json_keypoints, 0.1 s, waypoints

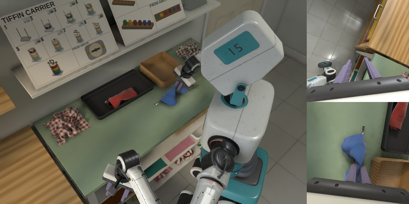R 410 -305 814, 31 -4 -95, 86 -41 30, 10. L 367 432 926, 22 12 -97, 96 15 24, 51. Base. Camera 51 764 1942, 29 -61 -74, -90 -43 0
{"right": {"points": [373.1, -300.0, 928.2, 396.9, -299.1, 809.6, 423.0, -311.4, 818.6]}, "left": {"points": [340.1, 416.7, 1042.4, 400.7, 436.8, 934.8, 332.5, 426.3, 917.9]}, "base": [0.0, 0.0, 0.000]}

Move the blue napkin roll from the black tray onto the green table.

{"right": {"points": [376.0, -301.2, 925.0, 399.6, -299.9, 806.5, 423.8, -311.3, 814.5]}}
